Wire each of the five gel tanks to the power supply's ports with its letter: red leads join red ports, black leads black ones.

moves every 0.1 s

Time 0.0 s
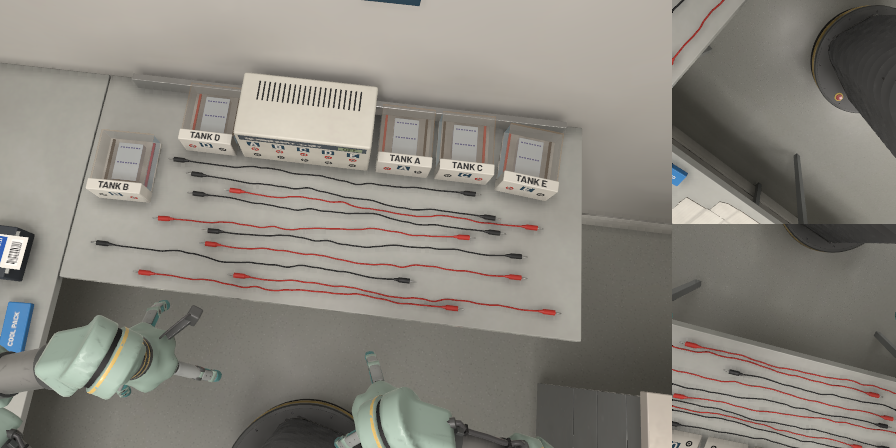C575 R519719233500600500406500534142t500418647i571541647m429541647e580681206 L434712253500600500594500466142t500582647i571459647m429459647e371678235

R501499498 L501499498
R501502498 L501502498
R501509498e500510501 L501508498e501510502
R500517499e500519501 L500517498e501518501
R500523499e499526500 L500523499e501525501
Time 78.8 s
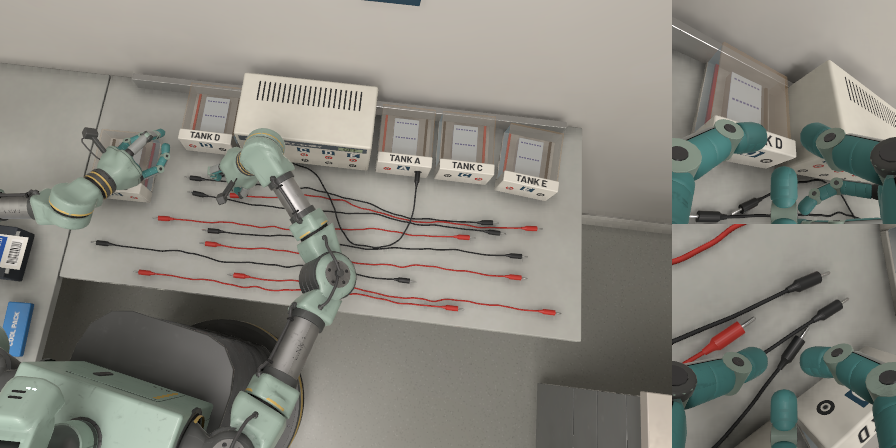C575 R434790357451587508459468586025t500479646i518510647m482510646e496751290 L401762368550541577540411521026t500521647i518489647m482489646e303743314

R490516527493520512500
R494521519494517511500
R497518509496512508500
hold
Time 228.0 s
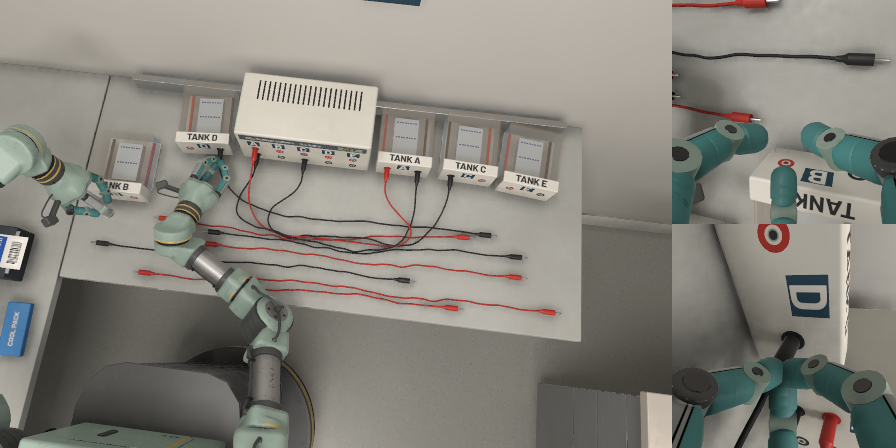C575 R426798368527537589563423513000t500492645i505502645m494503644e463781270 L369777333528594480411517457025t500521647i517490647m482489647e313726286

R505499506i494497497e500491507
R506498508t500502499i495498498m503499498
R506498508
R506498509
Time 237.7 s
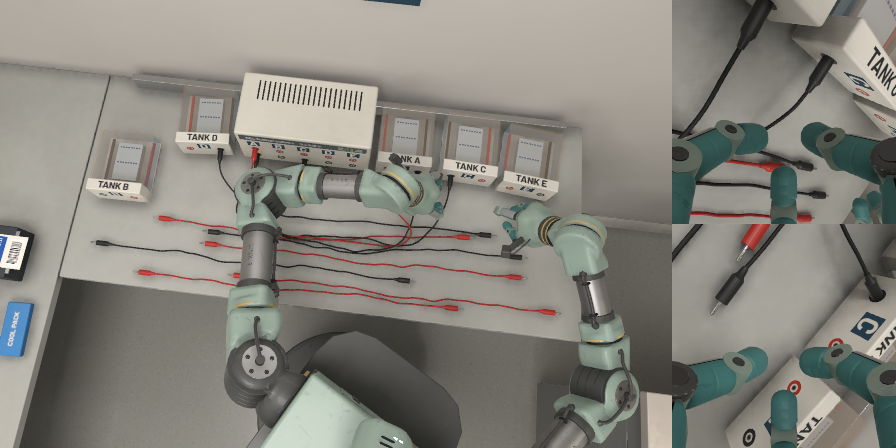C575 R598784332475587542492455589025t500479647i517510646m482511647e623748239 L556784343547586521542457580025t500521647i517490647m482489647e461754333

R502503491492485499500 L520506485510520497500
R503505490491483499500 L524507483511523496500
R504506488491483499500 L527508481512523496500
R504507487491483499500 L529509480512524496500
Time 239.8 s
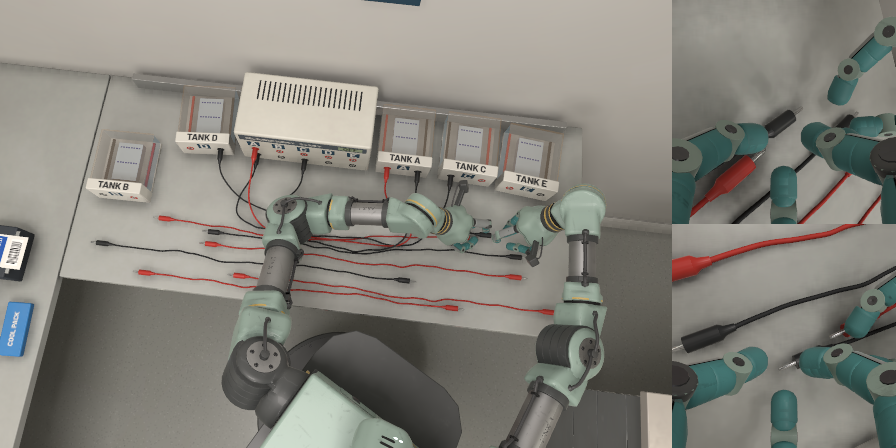C575 R600797322466594494439483578025t500479647i517510646m482511647e607742256 L583798327569572505572430504025t500521647i517490647m482489647e474772324

R492512495 L508509499
R490517495 L510513499
R491517495500500499500 L511513499
R493514496 L509512500500500500500
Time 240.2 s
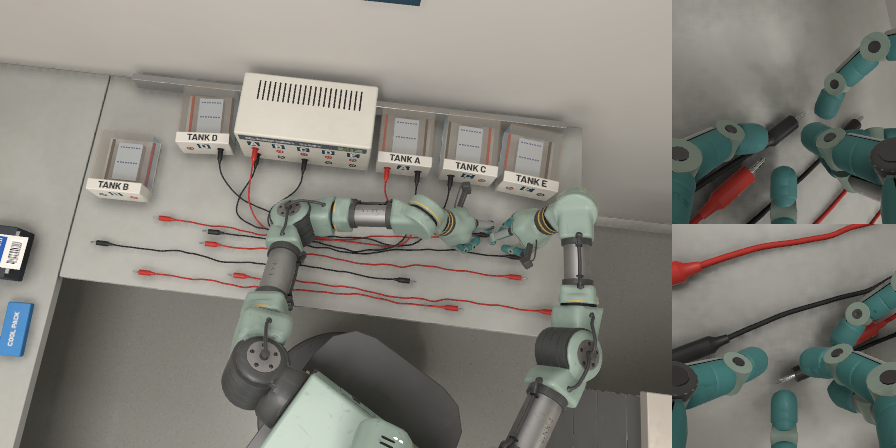C575 R598800322466594494439483578025t500479647i517510646m482511647e607745255 L586801327569572505572431505025t500521647i517490647m482489647e476774323

R496511497 L508509499
R498509497 L507508499
R499507498 L506506499t500495500i497502500m504503500
R499504498 L504504499t500496499i497502499m504502499
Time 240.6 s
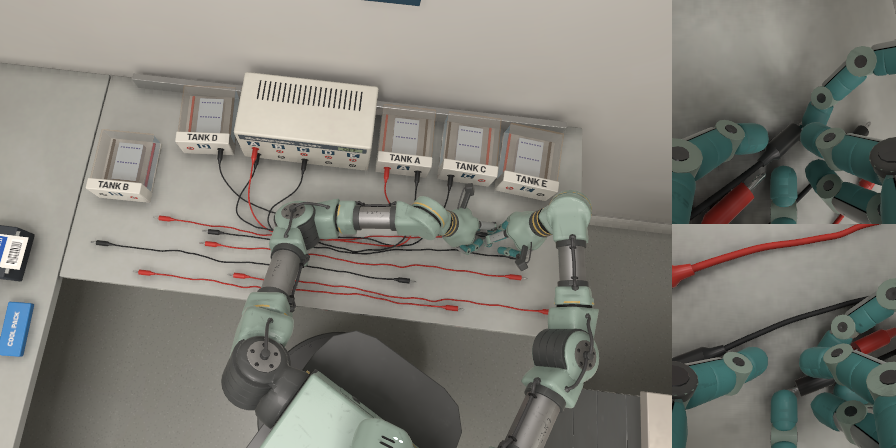C575 R597804322467594494439483578025t500479647i517510646m482511647e607747255 L588805327569572504572431505024t500520647i517490647m482490647e478775322

L502503499t500493497i492505496m509505496
L501502499t500495500i496502500m505503500
hold
L500500499t500498501i503498501m497498501
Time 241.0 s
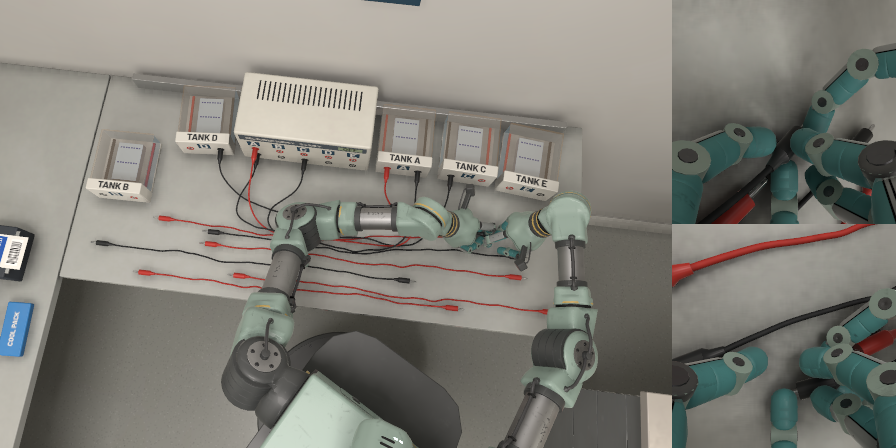C575 R597805322467594494439483578024t500479647i517510646m483510646e606747255 L589806327569572505572430505012t500513646i513493646m488493647e479776322

Lt500499499i498501499m502501499
Lt500495497i492504496m509504495
Lt500491495i486507493m514507492
Rm498501501 Lt500490495i486507493m515508492
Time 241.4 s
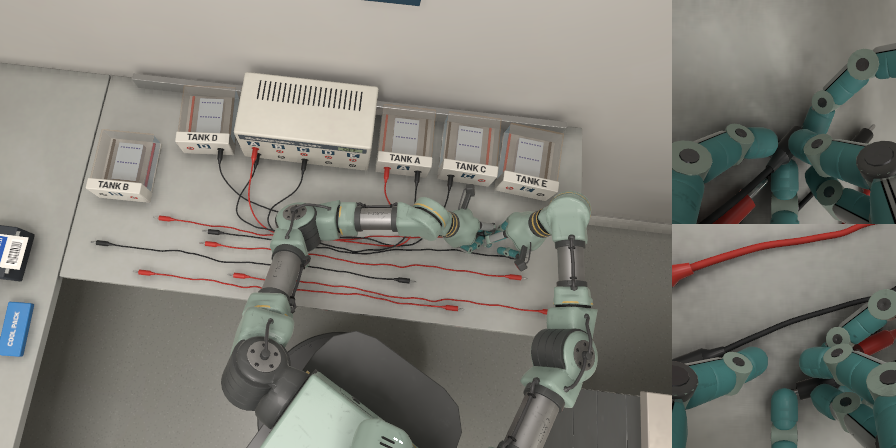C575 R597805322467594494439483578024t500479647i517510646m483510646e606748255 L589806327569572504572430505010t500512646i512494645m488494646e479776321

Lm514507492
Rm497501501
hold
R500499498 L499497500
R503496497 L495482500501496500500
R508493496m497501501 L488466502503492499500
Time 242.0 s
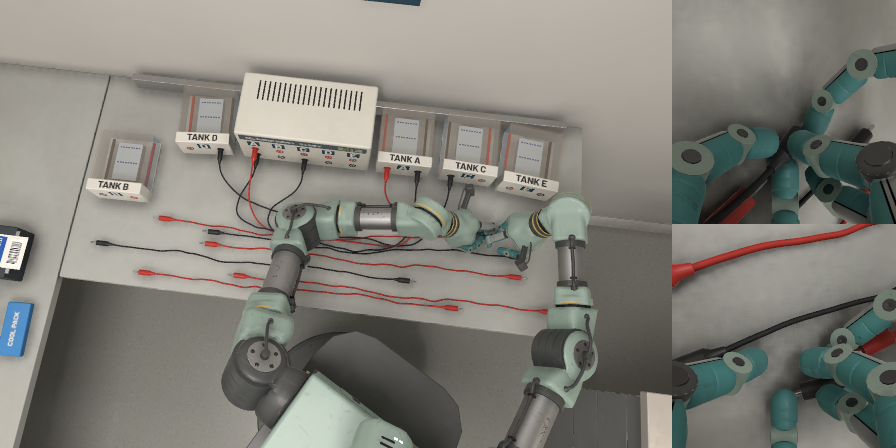C575 R598805322467594494439483578025t500479647i517510646m482510647e606748255 L588804328569572506572431506008t500511645i512494645m489495645e479776322

R512487495 L474456504505486498500
R515483494 L459457508507481498500i487506492m514506492e473491509
R514479494m501500500 L446465511508477498500e464497506
R513476494 L438473513508475497500e459500502
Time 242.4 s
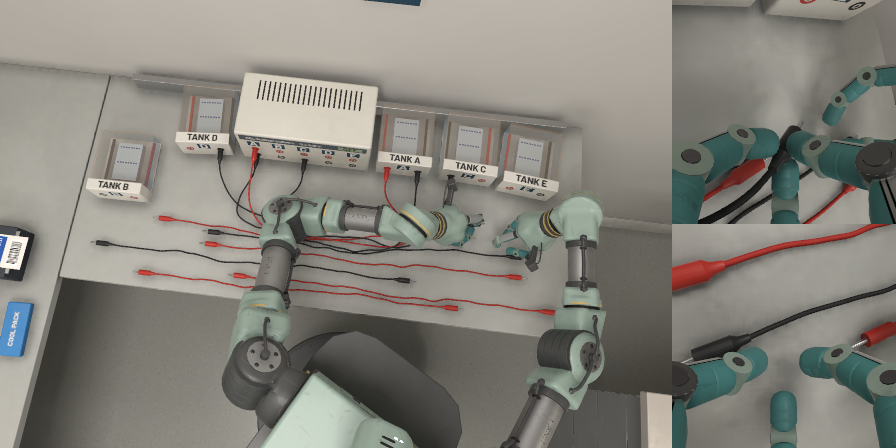C575 R602801321467594494439483578026t500479647i517510646m481511647e608745254 L577792331568570524569429514008t500511645i511494645m489495645e472773325

R510474495 L434480514508475497500e456502500
R507472496 L433485515508475497500e455503497
R503472497 L432489515508475497500
R500471498 L432492515509474497500
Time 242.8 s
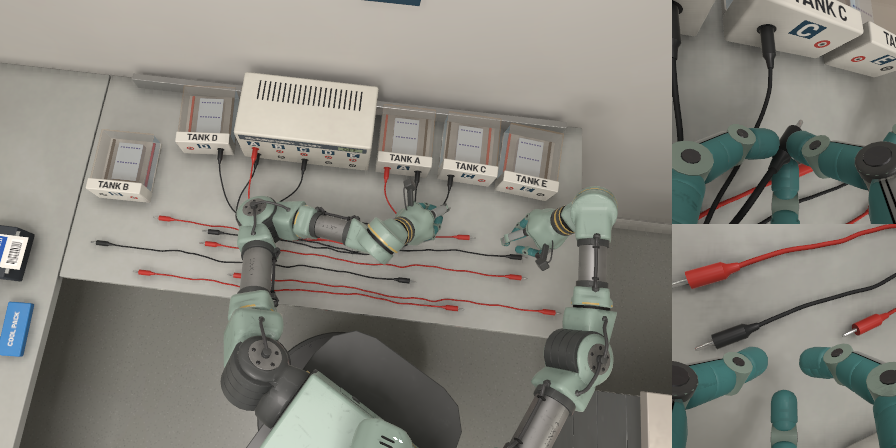C575 R605793320467594494439483578025t500479647i517510646m482511647e610741254 L556788336561565546561425525008t500511645i511494645m489495645e458773324

R497471498 L432494515509474497500
R495471498 L432496515509474497500
R494471499 L432498516509475497500
R492472499 L432499516509475498500i487505493m515505492
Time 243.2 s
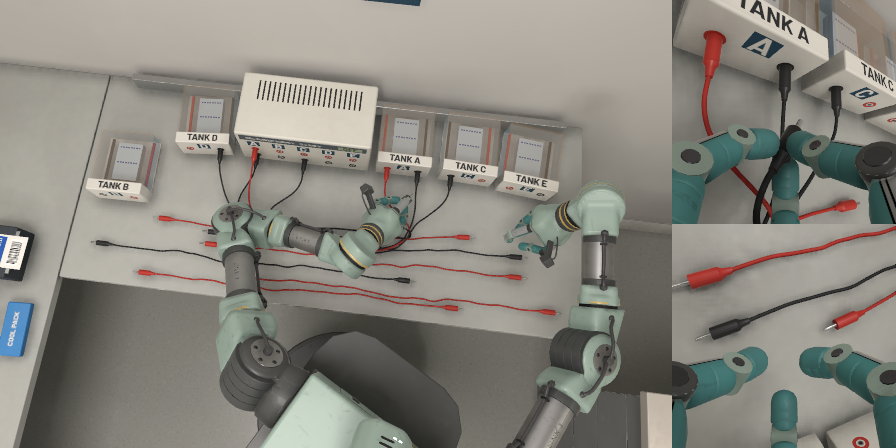C575 R603784320467594494439483578025t500479647i517510646m482511647e611736254 L535787341548558566551420533008t500511645i511494645m489495645e445775321

R489476500 L432501516508475498500
R486482501 L432503515508474498500i487507493m514507492
R486495501 L433506515508474497500
R488507501 L434510516509474497500
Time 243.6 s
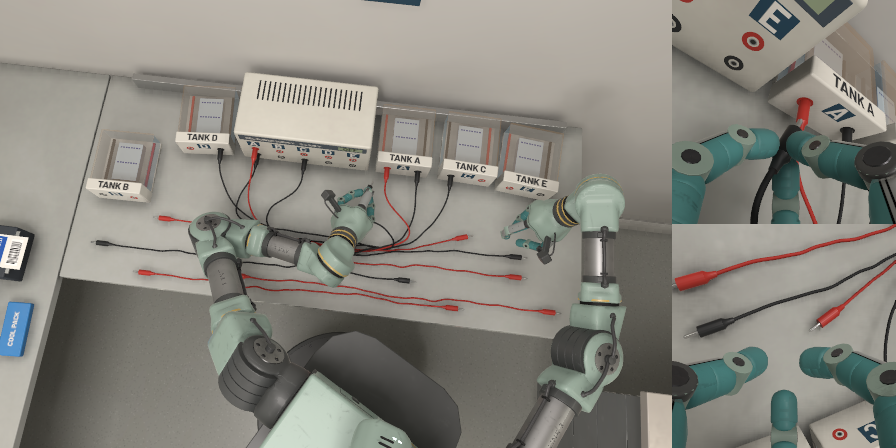C575 R600780321467594494439483578025t500479647i517510646m482511647e610733255 L514789347530551581539416538008t500511645i511494645m488495646e432775315

R491517500 L436515518509475498500
R493521499 L441522520509475498500
R495520499 L454529523508478498500
R496517498 L469533525507482498500
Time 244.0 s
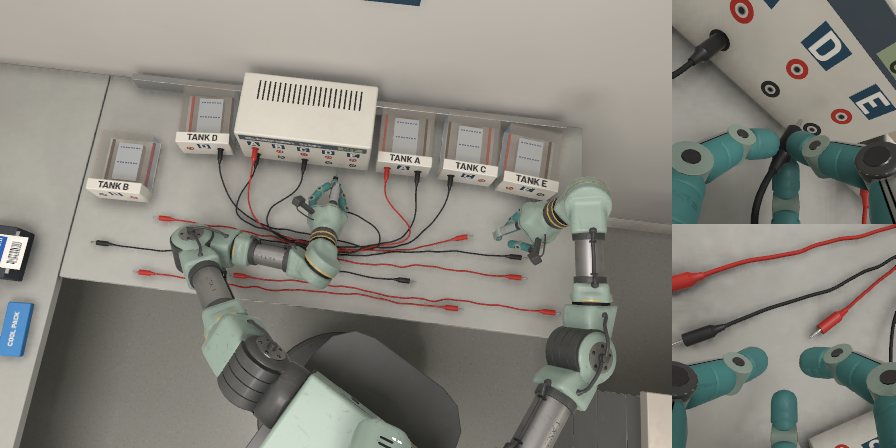C575 R597786321467594494439484578025t500479647i517510646m482511647e609737255 L496795353509543590527412539008t500511645i511494645m488495646e422776309

R498511498 L483527519505488499500
hold
L498506504501497500500
hold
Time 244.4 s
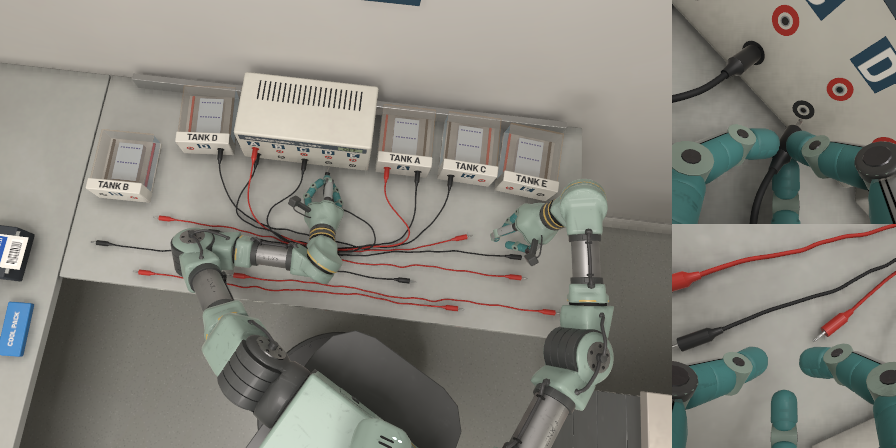C575 R597789322467594494439483578025t500479647i517510646m482511647e609739255 L493801357502540592523411538008t500511645i511494645m488495646e422778307

hold
hold
hold
hold
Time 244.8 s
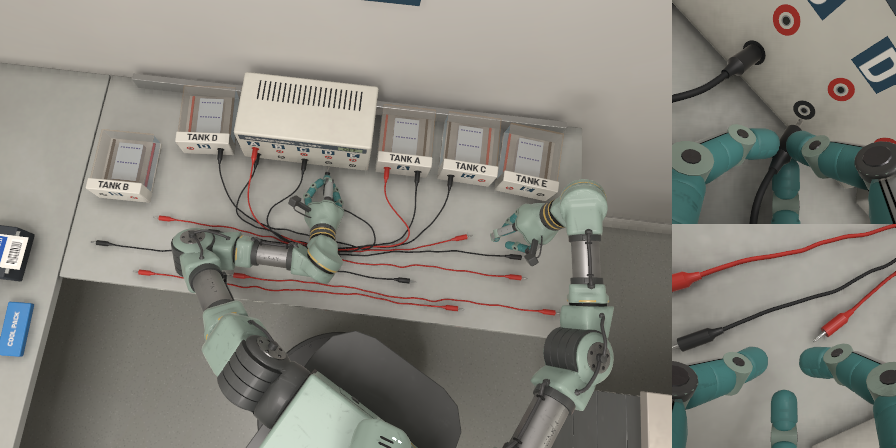C575 R597789321467594494439483578025t500479647i517510646m482511647e609739255 L493801357502540592523411538008t500511645i511494645m488495646e422778307

hold
R500499497 L501498499
hold
hold
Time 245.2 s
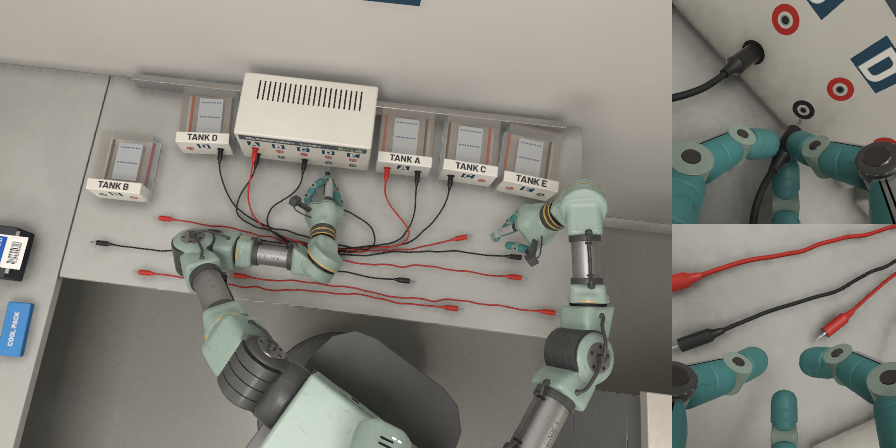C575 R597789321467594494439483578025t500479647i517510646m482511647e609739254 L493801358502540592523411539008t500511645i511494645m488495646e422778307

hold
hold
L500498500501498500500
R500498498 L500498502501497500500
L501499503501495500500
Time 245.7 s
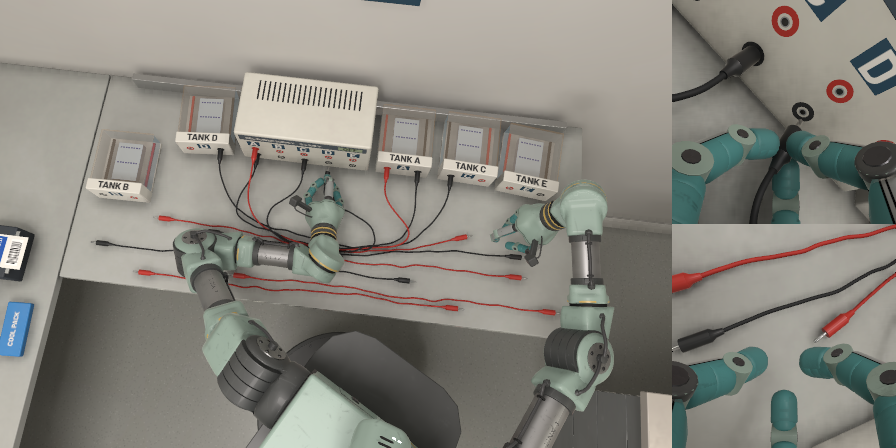C575 R597789321467594494439483578025t500479647i517510646m482511647e610739254 L493801358501540592523411538008t500511645i511494645m488495646e423779307

L501499503501495500500
L501499504501496500500
L501498505
L501498506
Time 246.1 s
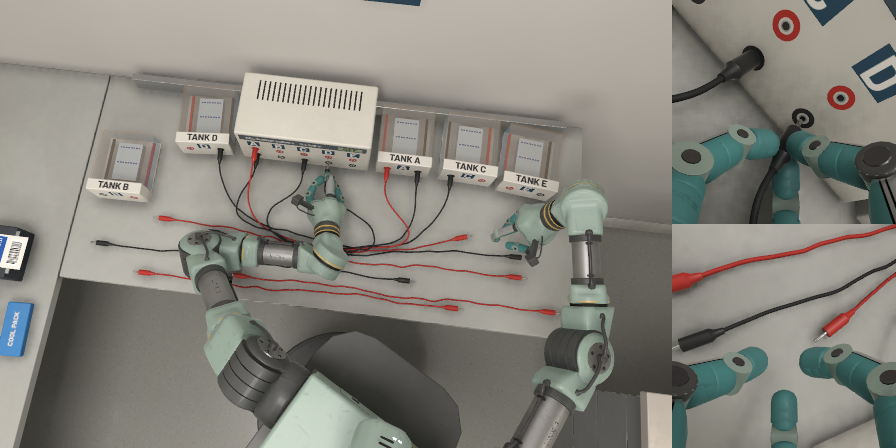C575 R597789321467594494439483578025t500479647i517510646m482511647e610739254 L493801359497539592521410539008t500511645i511494645m488495646e425781307

L501498506
L501498506
L501498506
L501498506
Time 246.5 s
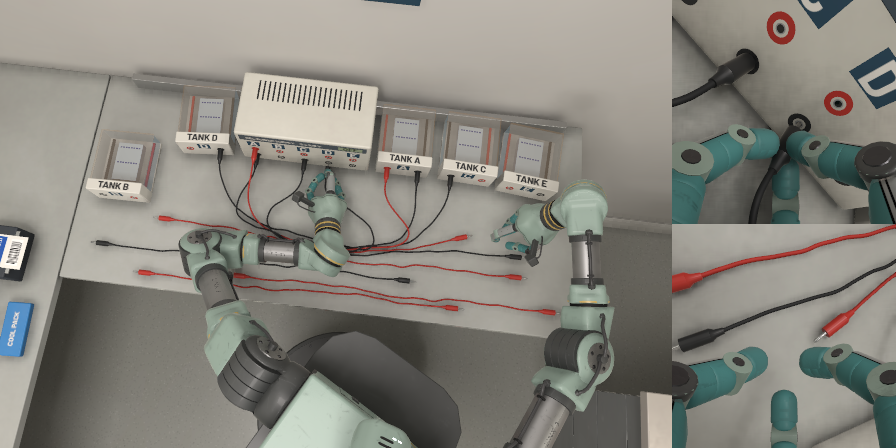C575 R597789321467594494439483578025t500479647i517510646m482511647e610739254 L494801361497539592521410539008t500511645i511494645m488495645e426781308

L501498507
hold
hold
hold
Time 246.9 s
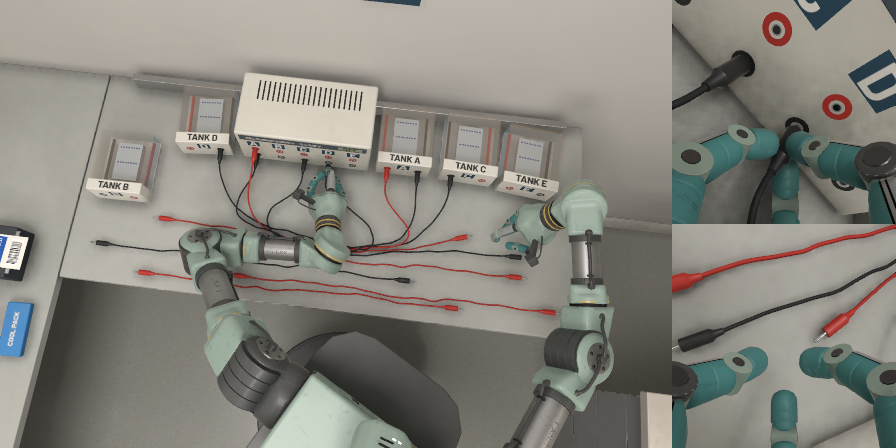C575 R597789321467594494439483578025t500479647i517510646m482511647e609739255 L494801363497539592521410539008t500510645i511494645m489494646e426780308

L500498502
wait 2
L500498501t500494497i490505495m511506494
Lt500498499i497502498m504502498
L500498500t500501500i501500500m499500500
L500498499t500502500i502499500m498499500
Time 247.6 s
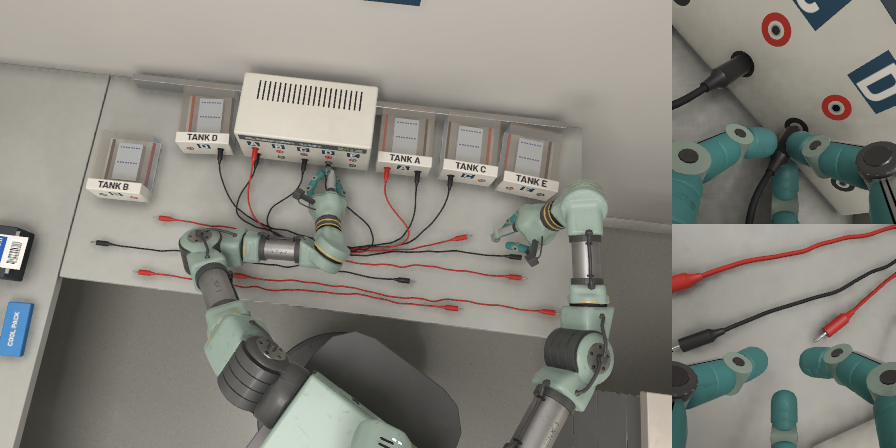C575 R597789321467594494439483578025t500479647i517510646m482511647e609739255 L494801363497539592521410539010t500511645i513493645m487494646e426780308

L499497495500501500500t500503500
L499495490500503500500t500501501i498501500m504501499
L499495487499504500500t500491496i487507493m515507492
L498496487499505500500t500484492i479511487m522512486
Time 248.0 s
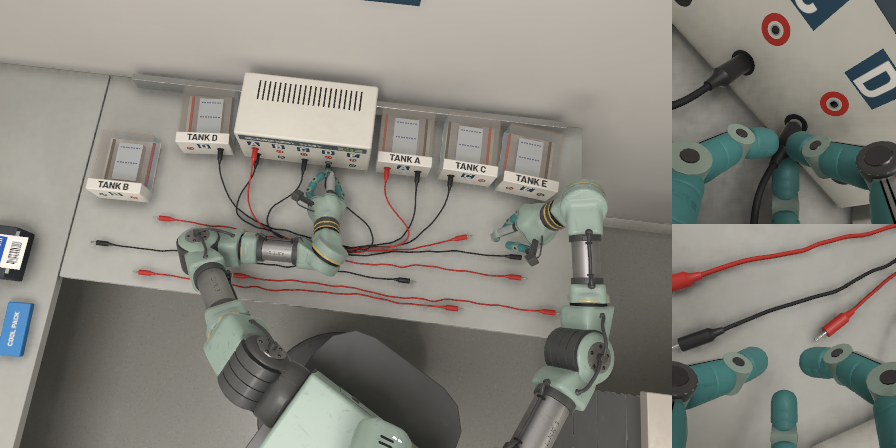C575 R597789321467594494439483578025t500479647i517510646m482511647e610739254 L494801362498539592522410538008t500510644i512494645m488494645e425779308

L499497489t500479487i472515478m529515477
L499498493t500484490i477512482m524513482
Lt500488493i480510486m520511486
L500499497t500489494i482509488m517510488
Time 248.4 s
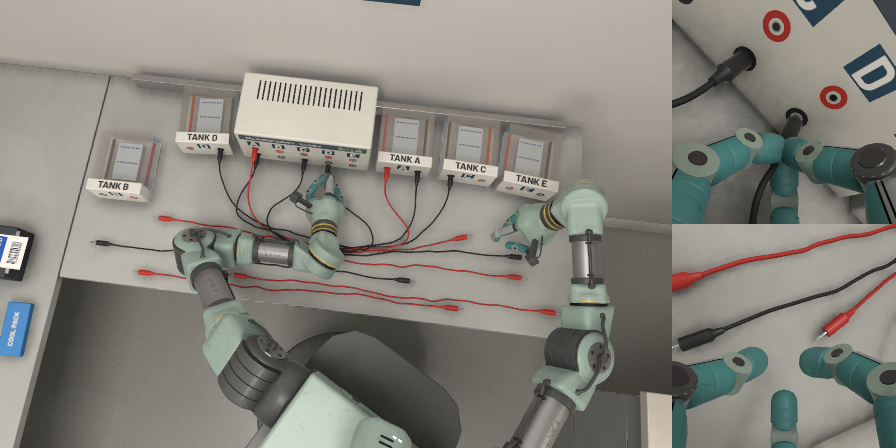C575 R597789321467594494439483578025t500479647i517510646m482511647e610739254 L494800360501540592523411538000t500505642i507497643m494497643e423778308

L500498499t500505503i501498501m498499502
L500498502t500493496i487506491m513507492
L500497506t500504504i504496503m495496504
L499497509t500501501i496501499m503500499
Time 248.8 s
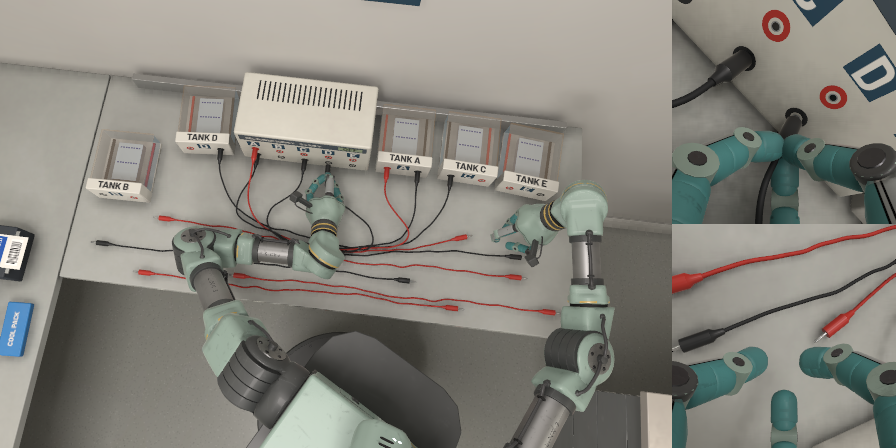C575 R597789321467594494439483578025t500479647i517510646m482511647e610739254 L494800360502540592523411539000t500507644i508496644m493496644e423778308

L499497511
L499497510t500498499i494503498m505503498
R500499499 L500497510
L500497510
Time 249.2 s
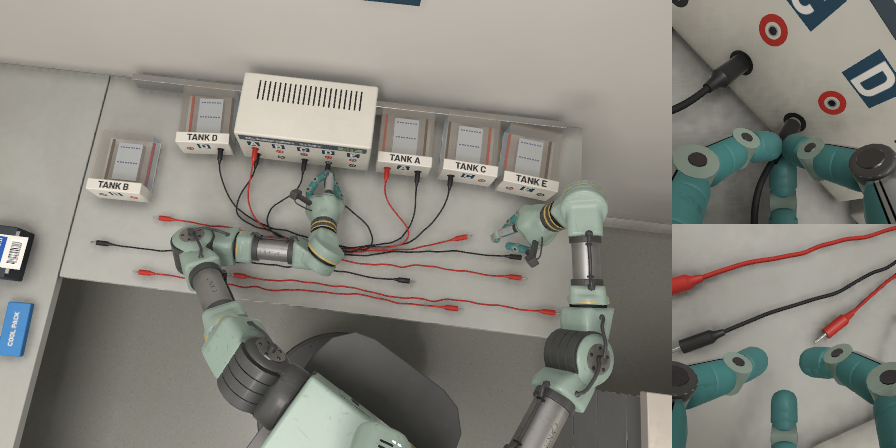C575 R597788321467594494439483578025t500479647i517510646m482511647e609739255 L494800361502541591523411539002t500507645i508495645m491494645e422777309

Li495504497
hold
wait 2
L499496509
L499496510
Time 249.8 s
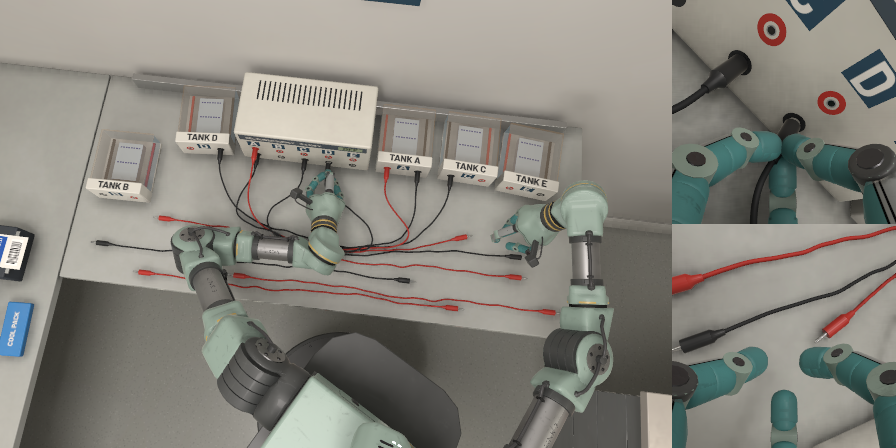C575 R597788321467594494439483578025t500479647i517510646m482511647e609739255 L494800361502541591523411539002t500507645i509494645m491494645e423776309

hold
L497497508
L498498507
hold
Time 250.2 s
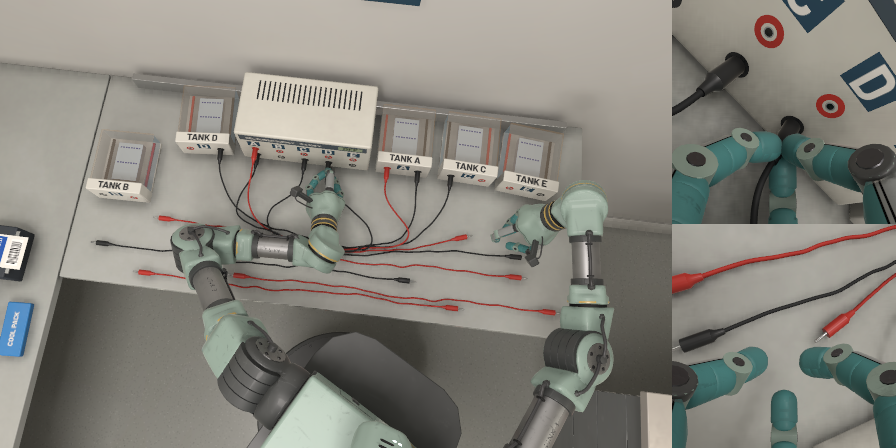C575 R597789321467594494439483578025t500479647i517510646m482511647e609739255 L494800362502541591523411540002t500507645i508494645m491494645e422776309

L500498507
L500497507
hold
L499497507
